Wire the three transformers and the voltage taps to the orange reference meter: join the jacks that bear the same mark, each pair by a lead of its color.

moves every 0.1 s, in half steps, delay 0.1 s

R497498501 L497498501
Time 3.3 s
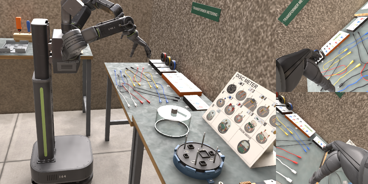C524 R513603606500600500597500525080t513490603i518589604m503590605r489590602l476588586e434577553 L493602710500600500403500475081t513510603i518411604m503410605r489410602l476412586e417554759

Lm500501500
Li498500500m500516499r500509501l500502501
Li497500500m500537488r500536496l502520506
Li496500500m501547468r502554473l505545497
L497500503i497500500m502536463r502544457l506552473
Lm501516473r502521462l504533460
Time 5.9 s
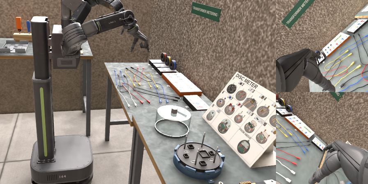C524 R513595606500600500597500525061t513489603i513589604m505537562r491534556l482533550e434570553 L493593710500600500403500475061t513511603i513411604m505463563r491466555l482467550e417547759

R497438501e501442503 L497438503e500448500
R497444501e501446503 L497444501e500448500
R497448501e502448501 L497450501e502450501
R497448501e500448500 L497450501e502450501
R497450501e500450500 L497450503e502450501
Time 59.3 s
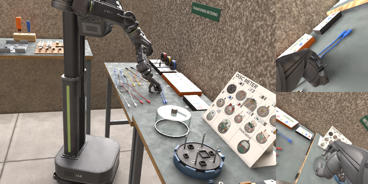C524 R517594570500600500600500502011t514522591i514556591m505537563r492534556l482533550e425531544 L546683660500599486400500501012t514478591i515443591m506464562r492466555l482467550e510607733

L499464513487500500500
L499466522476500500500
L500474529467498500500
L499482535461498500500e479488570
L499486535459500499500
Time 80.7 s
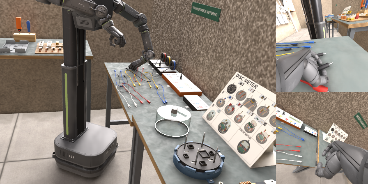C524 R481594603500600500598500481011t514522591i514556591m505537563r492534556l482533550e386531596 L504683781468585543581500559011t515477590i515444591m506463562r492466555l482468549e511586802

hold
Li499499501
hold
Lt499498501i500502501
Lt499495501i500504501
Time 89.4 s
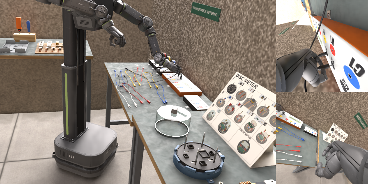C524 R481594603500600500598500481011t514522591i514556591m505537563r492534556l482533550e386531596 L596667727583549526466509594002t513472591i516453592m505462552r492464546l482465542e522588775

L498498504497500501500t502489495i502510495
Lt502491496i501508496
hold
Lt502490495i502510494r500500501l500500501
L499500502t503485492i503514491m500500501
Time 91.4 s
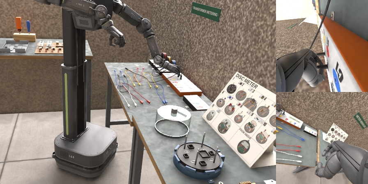C524 R481594603500600500598500481011t514522591i514556591m505537563r492534556l482533550e386531596 L596670728582555518466521591000t509469589i516453591m505462552r492464547l481465543e520591774

hold
hold
hold
L499496502t509474480i507526478
Lt508478485i506523483l500500499
L499494502t507481488i505519487m500499499r500499499
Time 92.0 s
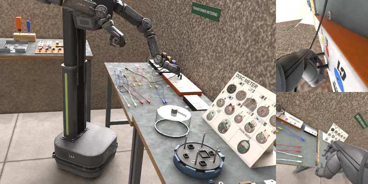C524 R481594603500600500598500481011t514522591i514556591m505537563r492534556l482533550e386531596 L596670728582553521466516593000t511469590i516453591m505462552r492464547l481465543e521591774

L499492502t505485492i503516491l500499499
L499492502t504490495i502511494m500499498r500499499l500499499
L499490502t503495498i501507498r499499499l500499499
Li501506498m500500501r499500500l501500500
Li500506497m500501502r500501501l501501501
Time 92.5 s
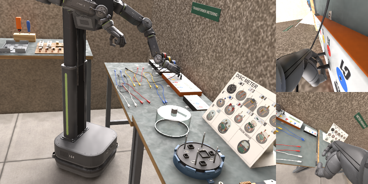C524 R481594603500600500598500481011t514522591i514556591m505537563r492534556l482533550e386531596 L596669728582553521466516593002t513472591i516453593m505461550r491463546l481464541e521590775

Lt502494497m500501503r500501502l501501502
Lm500501503r500501502l501501502
Li501505497r500501502l501501502
L496496500t501494498
L486492498t500497498i500501498m500501502r500501502l501501502
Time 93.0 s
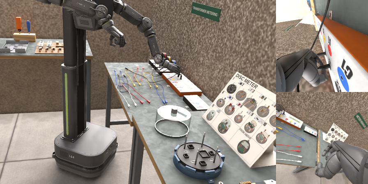C524 R481594603500600500598500481011t514522591i514556591m505537563r492534556l482533550e386531596 L596669728582552521466516593002t514473591i516453593m505463554r491465548l482465544e521590775

L471486496t500501499i499495499m500500505r500502503l501502502
L456464491t500504500i499491499m500500505r500501505l500501504
L442444487499498502500t500505500i499491500
L432434480495492511500t500504500i499495500m500500502r500500503l500500503e514448542
L427440473493484521500m500500503r500500502
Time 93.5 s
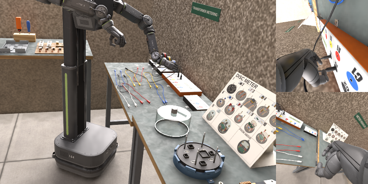C524 R481594603500600500598500481011t514522591i514556591m505537563r492534556l482533550e386531596 L589662726582553522465516592010t514477591i515444592m505463560r492466554l482467548e522586780

L427460471490476531500i500499500
L430482470489474534500m500500502r500500501l500500501
L434496470486472535500
L436502471482470534500i500501500
L438506472481470533500
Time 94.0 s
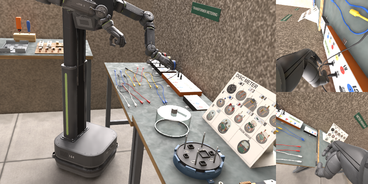C524 R481594603500600500598500481011t514522591i514556591m505537563r492534556l482533550e386531596 L574657719564571529446514583012t514477591i514443592m505463562r492466555l482467550e524579784

L440506473479470532500
L439508474478470529500e500508485
L439508474478470529500
L439508474476470529500
L441510475474472528500
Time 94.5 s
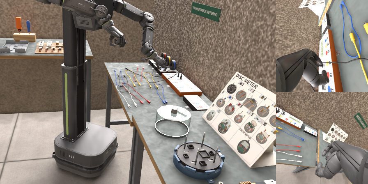C524 R481594603500600500598500481011t514522591i514556591m505537563r492534556l482533550e386531596 L560659713538588528426511567012t514478591i514444592m505463562r492466555l482467550e524580781

L441508475471470524500
L440510477472470522500
L440510477470470522500
L440510477469470521500
L440510477468470518500e486528502
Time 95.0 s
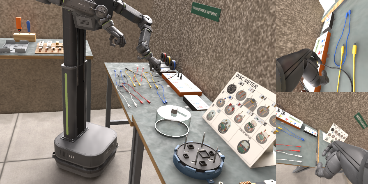C524 R481594603500600500598500481011t514522591i514556591m505537563r492534556l482533550e386531596 L546661707517598515412508546012t514478591i514444592m505463562r492466555l482467550e522586780

L439510479468470518500
L439512479467470516500
L439512479467470514500
L439512479466470511500
L439512479465470510500
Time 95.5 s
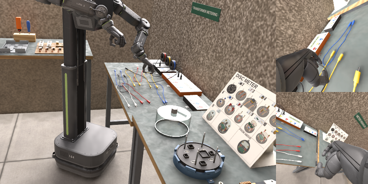C524 R481594603500600500598500481011t514522591i514556591m505537563r492534556l482533550e386531596 L533664702504600492403505523012t514478591i514444592m505463562r492466555l482467550e517593781

L438512481463470509500
L438512481464468508500e463542499
L438514481464468506500e463544494
L437514478463468503500e458546490
L437516478464468501500
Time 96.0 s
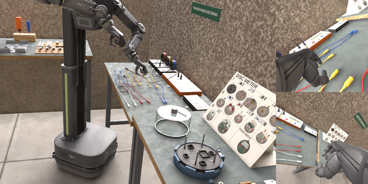C524 R481594603500600500598500481011t514522591i514556591m505537563r492534556l482533550e386531596 L520667696502594467400502499012t514478591i514444592m505463562r492466555l482467550e510602781

L439520479465470499500e438556491
L450532484472476498500e432556495
L463540490481484498500e433550498
L479532497490492498500
hold
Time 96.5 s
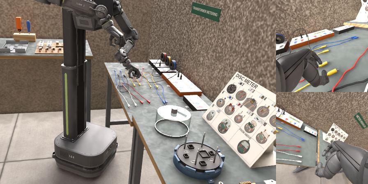C524 R481594603500600500598500481011t514522591i514556591m505537563r492534556l482533550e386531596 L509673691510586449402500481012t514478591i514444592m505463562r492466555l482467550e497614780

L499504502498498499500
hold
hold
L499518484500498500500e476518485
L500536467500496500500e455532469
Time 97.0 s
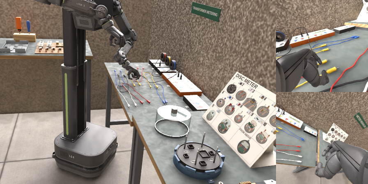C524 R481594603500600500598500481011t514522591i514556591m505537563r492534556l482533550e386531596 L509674691511585448402500479012t514478591i514444592m505463562r492466555l482467550e494615780

L501550463e445538462
L500550471
L500536487500498500500
hold
hold
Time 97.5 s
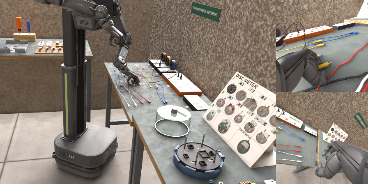C524 R481594603500600500598500481011t514522591i514556591m505537563r492534556l482533550e386531596 L509683685512585449403500477012t514478591i514444592m505463562r492466555l482467550e486621773

hold
hold
Lt500497500i500503500
L499502502t500495500i501505500
hold
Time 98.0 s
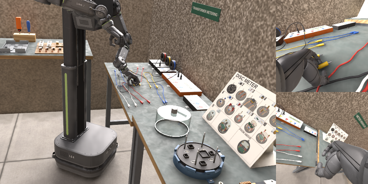C524 R481594603500600500598500481011t514522591i514556591m505537563r492534556l482533550e386531596 L509683685512585449403500477010t515477591i514445592m505463562r492466555l482467550e486621773

Li500501500
hold
Lt499497500
Li500499500
Lt499497500
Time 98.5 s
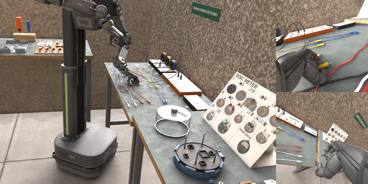C524 R481594603500600500598500481011t514522591i514556591m505537563r492534556l482533550e386531596 L509683685512585449403500477005t515473591i515447592m505463562r492466555l482467550e486621773

Lt499497500
Lt499497500
Lt499497500
Lt499497500
hold
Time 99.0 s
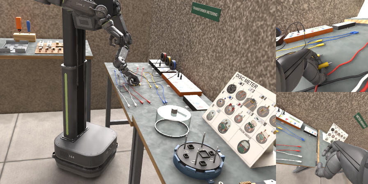C524 R481594603500600500598500481011t514522591i514556591m505537563r492534556l482533550e386531596 L509683685512585449403500477003t515470591i515447592m505463562r492466555l482467550e486621773

Lt499502500
Lt499498498i500504499
Lt500495496i501507497m500500497r500500498l501500498
L499500502t500492496i501508496
L499492502i501507496r500500497
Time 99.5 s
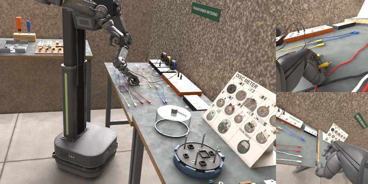C524 R481594603500600500598500481011t514522591i514556591m505537563r492534556l482533550e386531596 L509683685512585449403500477001t515470590i515449591m505463560r492466554l482467549e486622773

L499482502m500500497l501500498
L499468502t500495498i501505498r500500498
L499458502t500497499i500503499m500500497r500500498l500500498
L499452502t500498499i500502500m500500497r500500498l500500498e488502517
L499454502r500500498e477506516
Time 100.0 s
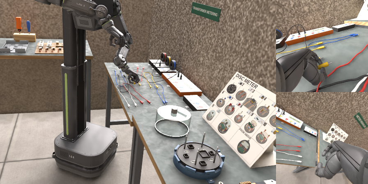C524 R481594603500600500598500481011t514522591i514556591m505537563r492534556l482533550e386531596 L509678685512585449403500477001t515469590i515449591m505463556r492466551l483467546e486621774

L498470504r500499498l500499499
L499484502
Li501504498
L499498502498500499500r500499499l500499499
hold
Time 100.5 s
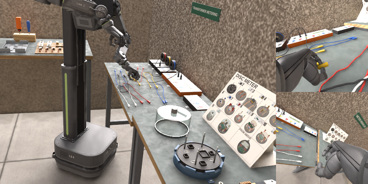C524 R481594603500600500598500481011t514522591i514556591m505537563r492534556l482533550e386531596 L509673685512585449403500477001t515470590i515449591m505463554r492466549l482466545e484622776

hold
L508492517506506501500t501496498
L516484533514514502500t501493497i501506497
L526476554523522502500i501507497m500499499r500499499
L532472565530528503500l500500499
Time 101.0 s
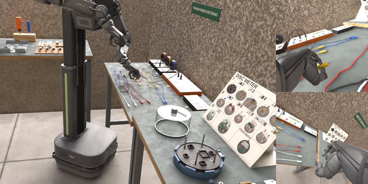C524 R481594603500600500598500481011t514522591i514556591m505537563r492534556l482533550e386531596 L511672688509587452402500482000t515469590i515449591m505463554r492465548l482465544e485621778

L537472574532530502500
L538472577533532500500t501493497m500500499e553446557
L537474578534532498500r499500499e551442556
L535476577534532498500l500499500e547440552
L535480577535532496500
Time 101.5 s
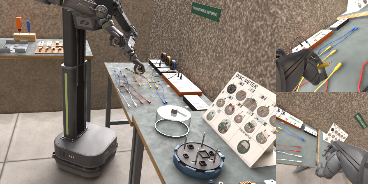C524 R481594603500600500598500481011t514522591i514556591m505537563r492534556l482533550e386531596 L519666704501596474400502505000t515469590i515449591m505462553r491464547l482465543e495611790

L535480577536532494500
L535482577535532492500
L535482577535532490500
L535482577534532489500
L535482577533532486500
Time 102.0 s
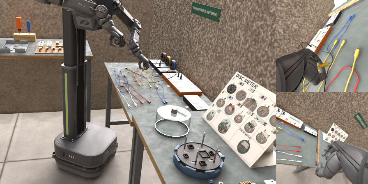C524 R481594603500600500598500481011t514522591i514556591m505537563r492534556l482533550e386531596 L526662721503600499404504529000t515469590i515449591m505462553r491464547l481465543e502599801

L532484578531532485500e507446543
L532486578532532484500e502446543
L532486578530532483500e498446543
L532486580531532481500
L532486580530530478500
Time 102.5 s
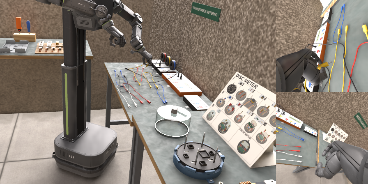C524 R481594603500600500598500481011t514522591i514556591m505537563r492534556l482533550e386531596 L534659739517597520415505552000t515469590i515449591m505462553r491464547l481465543e503587811

L532488580528530478500
L532488580526530477500
L531488582525532474500
L531488582523532473500
L531488582521532472500
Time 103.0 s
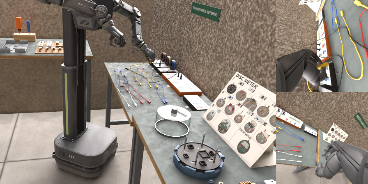C524 R481594603500600500598500481011t514522591i514556591m505537563r492534556l482533550e386531596 L542656756540586532430506572000t515469590i515449591m505462553r491464547l481465543e498577820

L531488582520532472500
L533488583519530469500
L532488585519530469500
L532488585517530468500
L532488585515532467500
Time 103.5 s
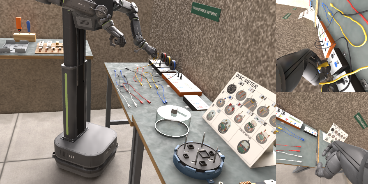C524 R481594603500600500598500481011t514522591i514556591m505537563r492534556l482533550e386531596 L551653774565570531450507587000t515469590i515449591m505462553r491464547l481465543e492569827

L532490585513532466500
L532492585512532464500
L532498585509530465500
L526520573508528468500
L520546557504522476500
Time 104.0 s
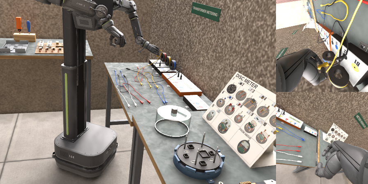C524 R481594603500600500598500481011t514522591i514556591m505537563r492534556l482533550e386531596 L559651792586548519474509596000t515469590i515449591m505462553r491464547l481465543e489565830

L511560534502514486500
L504562515i501508496e520556472
L498544504501502498500t501491496i502509495
L498524499t501489494i502511494
Lt501487493i502512493
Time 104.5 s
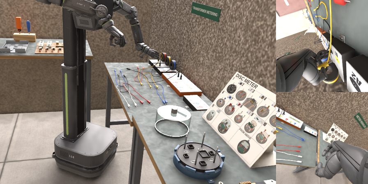C524 R481594603500600500598500481011t514522591i514556591m505537563r492534556l482533550e386531596 L561662798591540512483510598000t515469590i515450591m505462553r491464547l481465543e492576825

Lt501489494i502511494
Lt501493497i501506497
hold
hold
L500506500
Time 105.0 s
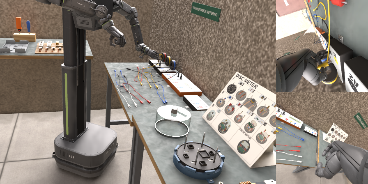C524 R481594603500600500598500481011t514522591i514556591m505537563r492534556l482533550e386531596 L561663798591540512483509598000t515469590i515449591m505462553r491464547l481465543e492577824

L503512499
L501514498
L500512500
L499510502
L498510499
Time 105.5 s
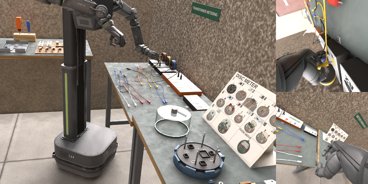C524 R481594603500600500598500481011t514522591i514556591m505537563r492534556l482533550e386531596 L562665798591540512483509598000t515469590i515449591m505462553r491464547l481465543e493579823

L498508499
L498506499
L497504501
hold
Lt501492496i501509496
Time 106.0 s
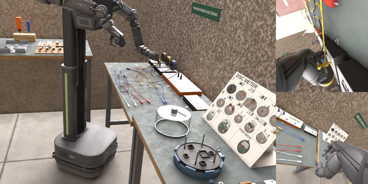C524 R481594603500600500598500481011t514522591i514556591m505537563r492534556l482533550e386531596 L562667798591540512483509598000t514469590i515449591m505462553r491464547l481465543e493580822

Lt502490495i502510495
Lt502488494i502512494
Lt503484491i503515491
L497502501503500499500t504477483i505522484m500500501
L497504501503500497500t505474479i506525480
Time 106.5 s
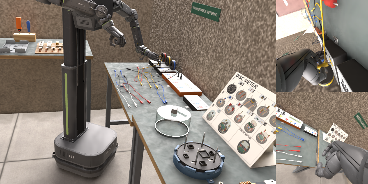C524 R481594603500600500598500481011t514522591i514556591m505537563r492534556l482533550e386531596 L562667798591540512483509598000t514468589i515450591m505462553r491464547l481465543e493580822

L497506501
L497508503498500499500m500500499
L498514504492500503500
L498520504484500506500
L498524504481500509500
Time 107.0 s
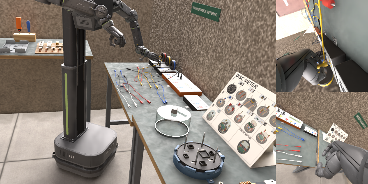C524 R481594603500600500598500481011t514522591i514556591m505537563r492534556l482533550e386531596 L562668798591540512483511598000t513466589i515449591m505462553r491464547l481465543e493582822

L498524505478500510500
L498524504482500510500
L498522504
L498520504
L498512504502500501500i506526479
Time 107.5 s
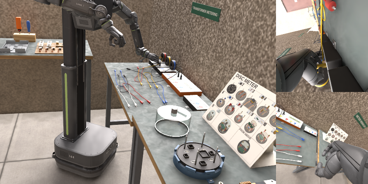C524 R481594603501600500598499481011t514522591i514556591m505537563r492534556l482533550e386531596 L562671798589546506482522596000t509465588i515449591m505462552r491464547l481465543e494585819

L497502503513500495500
L497494501524500491500
L497494501521500492500
L497496501513500495500
hold
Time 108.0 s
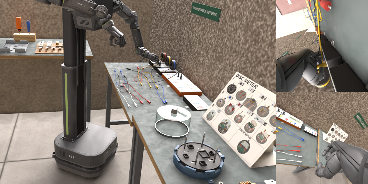C524 R481594603500600500598500481011t514522591i514556591m505537563r492534556l482533550e386531596 L562670798590542510482514598000t511465589i515449591m505462552r491464547l481465543e493584820

hold
hold
L497498501t508477482i506525481
L497496501t507480486i505522485r500499499l500500499
L497494501t506484490i504519489m500499499
L497492501t505488493i503515493r500499498
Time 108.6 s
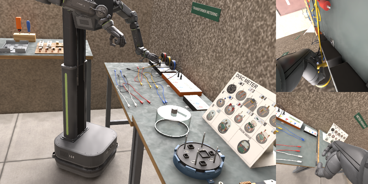C524 R481594603500600500598500481011t514522591i514556591m505537563r492534556l482533550e386531596 L562670798591541511483512598000t512466589i515449591m505462552r491464547l481465543e493584820

L499492502t503492496i502511496
L499492502t503494497i502508496
L499492502t502495498i501507497r500500501
Lt502496498i501506497m500501501
Lt501496498r500501501l501500501
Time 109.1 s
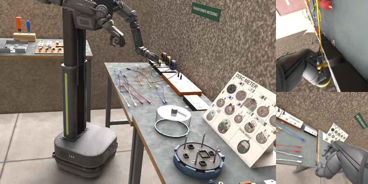C524 R481594603500600500598500481011t514522591i514556591m505537563r492534556l482533550e386531596 L562669798591541511483512598000t514468590i516449593m505461551r491463546l481465542e493583821

Lt500497498i500505497m500501502r500501502l501501502
Li500505498m500501503
R497500503 L496496500t500497499i500504498
R495508520507504499500 L487492500t500500499i501502498m500500503r500501502l501501502
R493522539517508497500 L472486498t500505500i500498499m500500505r500501504l500501503
R492554556525512494500 L458468496t500508500i500496499m500501506r500501506l500501505
